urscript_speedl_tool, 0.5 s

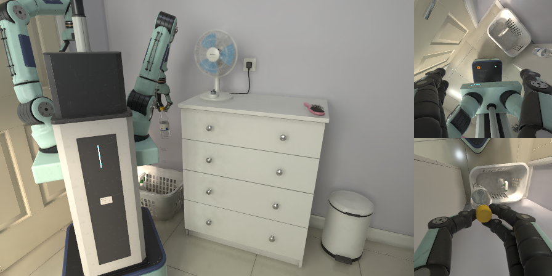R -289 434 1718, -1 99 13, -86 -7 50, 12, tips 0 -21 176, 15 20 178, -15 7 177. L -732 124 1550, 0 100 0, 92 0 40, 152, tips 0 92 177, 15 -91 178, -15 -91 178. Camera 1298, 0 35 94, 100 0 0

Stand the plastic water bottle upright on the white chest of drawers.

speedl(in_tool([0.034, -0.067, -0.266, 0.04, -0.02, 0.42]), a=5) # right
rq_move(255) # right
set_thumb([0.000, 0.000, 0.000]) # right
set_index([0.000, 0.000, 0.000]) # right
set_middle([0.000, 0.002, 0.002]) # right
speedl(in_tool([0.000, 0.000, 0.000, 0.00, 0.00, 0.00]), a=5) # left
rq_move(0) # left
set_thumb([0.000, 0.000, 0.000]) # left
set_index([0.000, 0.000, 0.000]) # left
set_middle([0.000, 0.000, 0.000]) # left
